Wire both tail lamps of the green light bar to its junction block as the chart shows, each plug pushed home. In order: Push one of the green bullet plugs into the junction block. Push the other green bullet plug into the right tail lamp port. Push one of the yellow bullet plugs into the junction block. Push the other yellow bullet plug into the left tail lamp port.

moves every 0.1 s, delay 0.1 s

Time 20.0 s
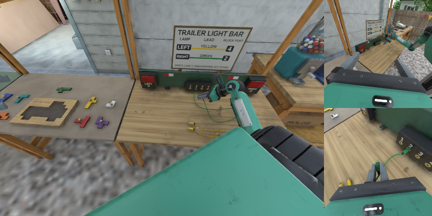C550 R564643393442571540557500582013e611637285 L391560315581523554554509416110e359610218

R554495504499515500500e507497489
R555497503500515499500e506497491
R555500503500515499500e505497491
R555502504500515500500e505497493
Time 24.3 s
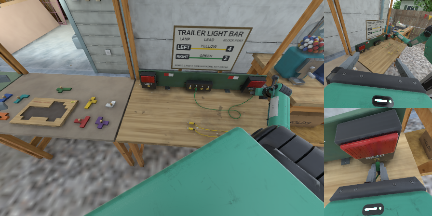C550 R667655416505571570600500493013e619627296 L391560315581523554554509416110e358610218

R501497509
R501497511
R501498511502501499500
hold
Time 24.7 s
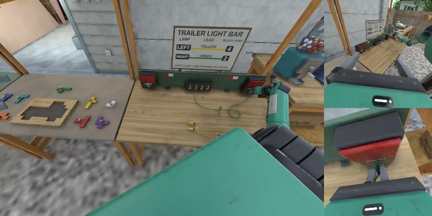C550 R667656420504573568600501493013e619625300 L391560315581523555554509416110e359610218

R501497501
R501497496
R500497496
hold
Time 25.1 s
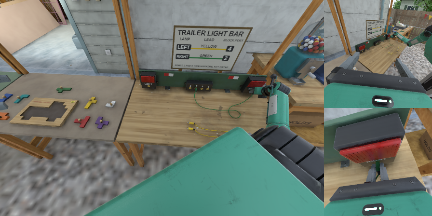C550 R667656418505571570600500493013e619625298 L391560315581523554554509416110e358610217

R499497497
hold
R499497497500500500516
hold
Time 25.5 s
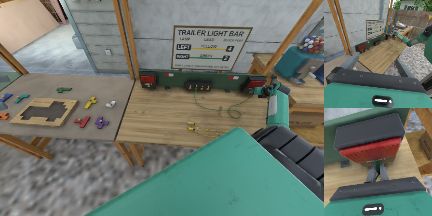C550 R667656418505571570600500492013e619626298 L391560315581523554554509416110e358610217

hold
hold
R500498498
R500488491500498500500
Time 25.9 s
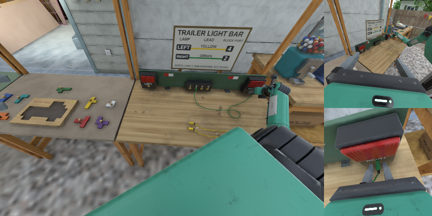C550 R667655418505571570600500492029e619626298 L391560315581523554554509416110e358610218

R497478482500495500500e504502487
R487475474500490500500
R475480469500485500500
R461488470500483500500
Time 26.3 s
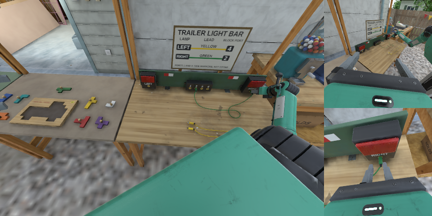C550 R663647410498571570600500503029e621627292 L391560315581523554554509416110e358610218

R451497473500483500500e493514473
R446500475500482500500e490515476
R446501475500482500500e492512477
R446501475500482500500e493509478
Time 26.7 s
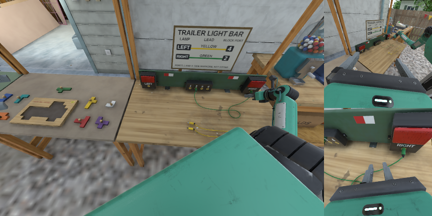C550 R642646399481572567596499528029e619632280 L391560315581523554554509416110e358610218

R446501474500482500500e493508479
R446501474500482500500e494507481
R446501474500481500500e494506483
R446500474500481500500e494505485
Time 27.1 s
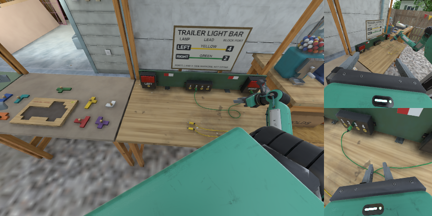C550 R619647388465572560585498552029e616636270 L391560315581523554554509416110e359610218

R446501474499482501500e495504486
R446501473499482501500e496503487
R446501473500482500500e496503489
R447501474500482500500e496502491
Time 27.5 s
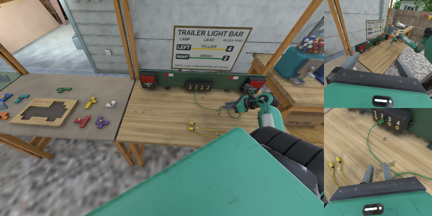C550 R596647377450573548568499573029e614638263 L391560315581523554554509416110e359610218

R447501473499482501500e497502494
R448501473499482500500e497502496
R448502474500482500500
R450506474500482501500
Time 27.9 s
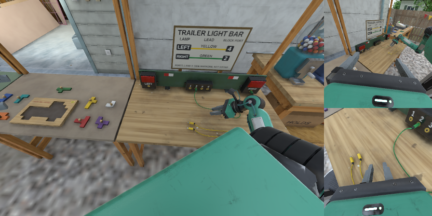C550 R573648365440573533547499588029e612639259 L391560315581523554554509416110e359610218

R455511475500483501500
R466514480500486500500e495504500
R476513486500490500500
R487508492500494501500
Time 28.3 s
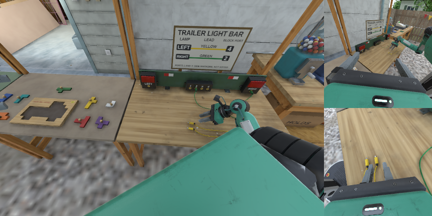C550 R556654356434573518526499597029e611640258 L391560315581523554554509416110e359610218

hold
R500500499499500500500
hold
R501499499500500500500
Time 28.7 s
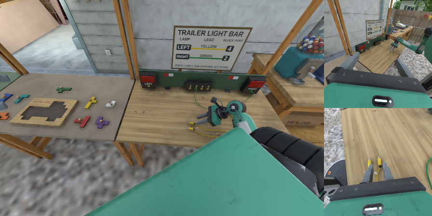C550 R553655355434573516523500597029e610640258 L391560315581523554554509416110e359610218

R501499499
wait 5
R501500500
hold
hold
hold
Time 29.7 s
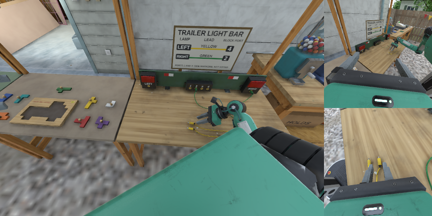C550 R554655355434573516523500597029e611640258 L391560315581523554554509416110e359610218

R495508502
R489517505
R488518505
R491516504
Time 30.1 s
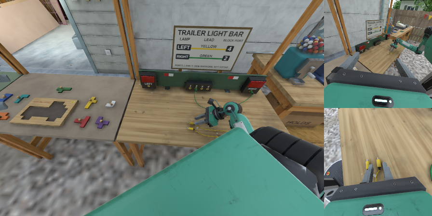C550 R551660356434573516523500597029e609641259 L391560315581523554554509416110e359610218

R493514502
R493512501
R496507501
R499502500
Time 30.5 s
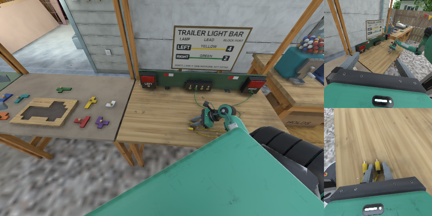C550 R548666357434573516523500597029e607643260 L391560315581523554554509416110e359610218

R500500499
R500500499500500500471
hold
hold
hold
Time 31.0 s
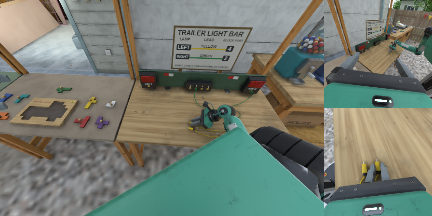C550 R547666357434573516523500597013e606643260 L391560315581523554554509416110e359610218

hold
hold
R502491502500502500500e498501503
R504481506500506500500e498502504
R508477512500512500500e497502504
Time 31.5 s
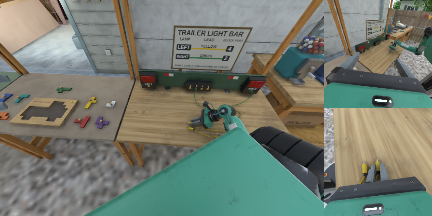C550 R547665358434573517524500597013e606643260 L391560315581523554554509416110e359610218

R511479517500516500500e495503504
R515484522500518500500e492504506
R518490526500519500500e491505508
R520495528500519500500e490506509
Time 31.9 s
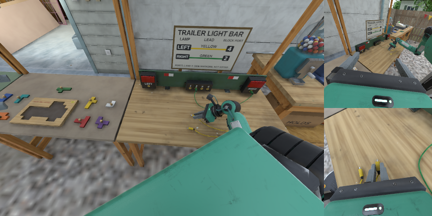C550 R552657365439573530545500589013e604644262 L391560315581523554554509416110e359610218

R521498529500519500500e489507511
R521498529500520500500e488507512
R521499529500520500500e487506513
R521499529500519500500e487505514
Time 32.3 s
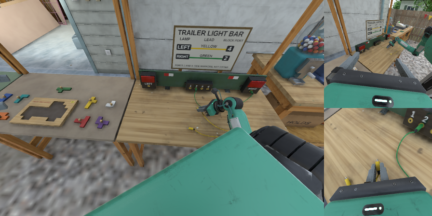C550 R561655378450573546568500573013e599647266 L391560315581523554554509416110e359610218

R521499529500519499500e486505516
R522499528500519499500e486506517
R522499528500520500500
R522499528500520500500
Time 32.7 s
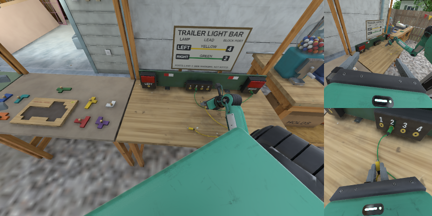C550 R570655391466574558586500550013e594649273 L391560315581523555554509416110e359610218

R523499529500519500500
R523499530500519499500
R522500531500519499500e481502528
R517500529500519500500e479501526
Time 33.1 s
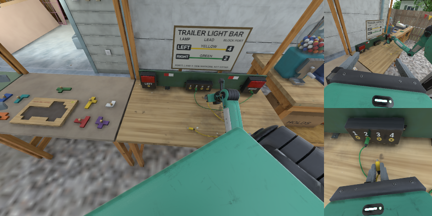C550 R578655403481574565596501527013e588650282 L391560315581523554554509416110e359610218

R513500525500518500500e489498522
R509500518501514499500e503495516
R505500512501510499500e521490509
R502500506500506500500e521491505
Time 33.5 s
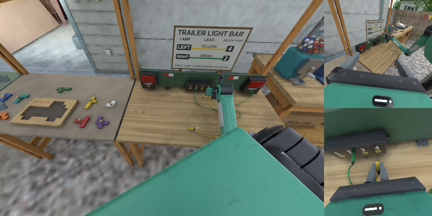C550 R586656415500574568600500500013e584650291 L391560315581523554554509416110e359610217

hold
hold
hold
hold
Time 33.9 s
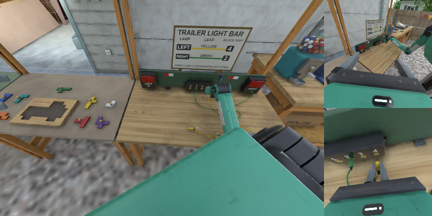C550 R586656417505573568600500493013e589647293 L391560315581523554554509416110e359610218

hold
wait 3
R501499506e509494505
R501500511e517489510
R502500511e512491510
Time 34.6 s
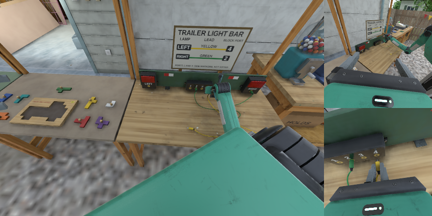C550 R586656418505573568600500493013e591646293 L391560315581523554554509416110e359610218

R501499508
R500498507
R500498507
R501498510501499500500e502496509
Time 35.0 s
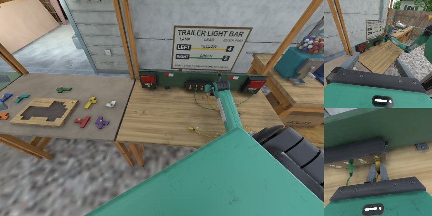C550 R587656423505574567600500492013e594644297 L391560315581523554554509416110e359610218

R501498512e507493510
R501498511502500500500e509492508
Re508494504
R501498503
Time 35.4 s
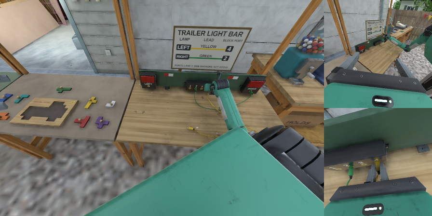C550 R587656425505575566600499493013e597641300 L391560315581523555554509416110e359610218

R500498498
R500498497
hold
hold
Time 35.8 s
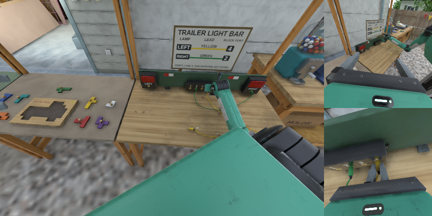C550 R587656424505573568600500493013e598641298 L391560315581523554554509416110e359610217

hold
R499498498500500500516
hold
hold
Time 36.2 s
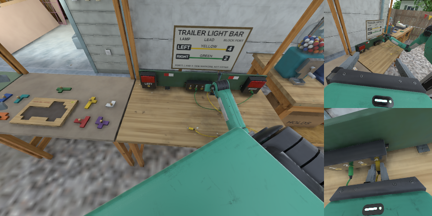C550 R587656424505573568600500493025e598641298 L391560315581523554554509416110e359610217

hold
R500497498
R500489492500498500500
R499480485500495500500
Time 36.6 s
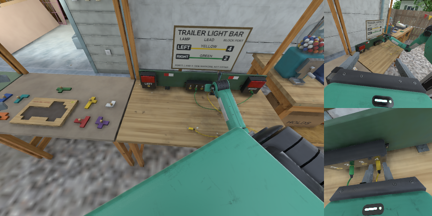C550 R587655423505573568600500493029e598641298 L391560315581523554554509416110e359610217

R496478478501489500500
R493481473501484500500
R488488468500482500500
R483495463500481500500
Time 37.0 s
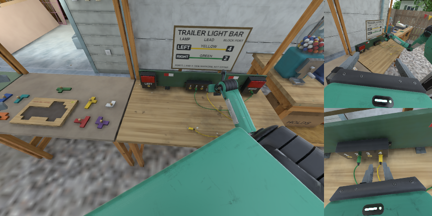C550 R584647413493573568599499511029e606639291 L391560315581523554554509416110e359610218

R481499461500480500500
R481500462500480500500
R481501462500480501500
R481502462500480501500
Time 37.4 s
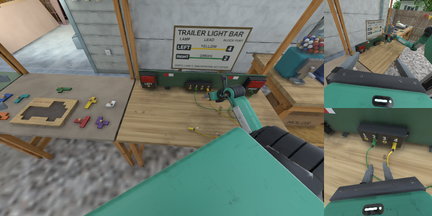C550 R576647397474573563592499540029e615636279 L391560315581523554554509416110e359610218

R481501461500480500500e511492476
R481501461500480500500
R480501461500480500500
R481501461500481500500
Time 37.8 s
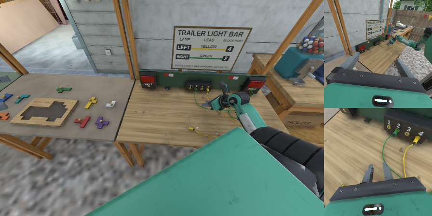C550 R568648382458573554579499562029e620632267 L391560315581523554554509416110e359610218

R482501461500481500500
R482502460500480501500
R482503460500480501500
R483505461499480500500
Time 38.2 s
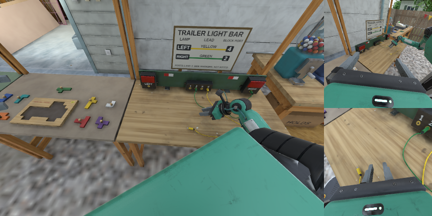C550 R559649363443573538555499584029e625628259 L391560315581523554554509416110e359610218

R484508464499481500500
R486511468500482500500
R490512474500485500500
R493511481500489500500
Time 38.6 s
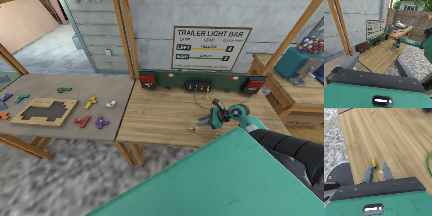C550 R553653348435573520529500596029e628624254 L391560315581523554554509416110e359610218

R497506490
hold
hold
hold
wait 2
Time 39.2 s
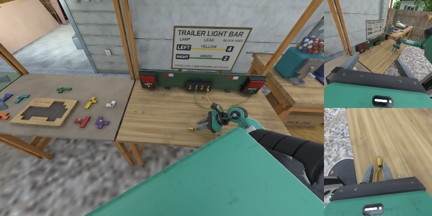C550 R551655345434573516523500597029e629623253 L391560315581523554554509416110e359610218

hold
R494509502500499500500
R488517505
R488518505e491513508
R490516503e491511504
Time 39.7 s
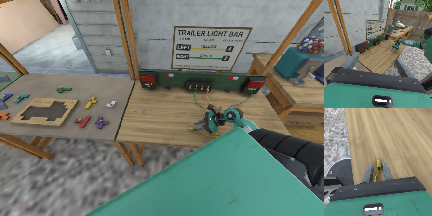C550 R549659346434573515522500598029e628624255 L391560315581523554554509416110e359610218

R492514502
R494511501500500501500
R497507500
R499503500
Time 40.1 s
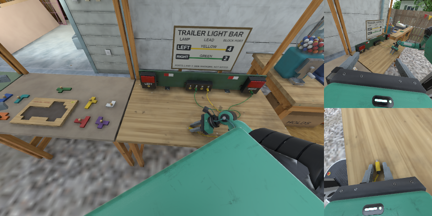C550 R545666347433573515522500598029e624628256 L391560315581523554554509416110e359610218

hold
R500500499
R500500499500500500472
hold
hold
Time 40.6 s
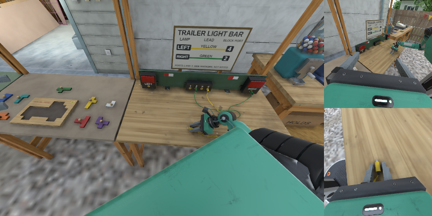C550 R545667348433573515522500598025e624628256 L391560315581523554554509416110e359610218

hold
hold
hold
R498488502500502500500
R495476505500505500500
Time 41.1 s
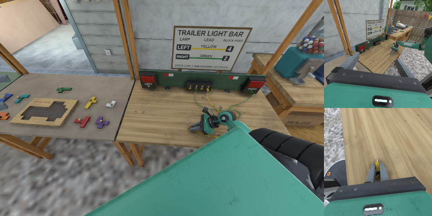C550 R545666347433573515523500597013e624628256 L391560315581523554554509416110e359610218

R490468512500510500500
R483466518500515500500
R475471525500517500500e480520527
R468479531500517500500e471526534
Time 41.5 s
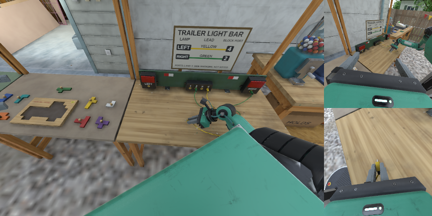C550 R538653354437573526539500592013e623630261 L391560315581523554554509416110e359610218

R465484533500518500500e464527538
R464487533500518500500e459526538
R464489533500517501500e453524537
R464490533500517501500e449522535
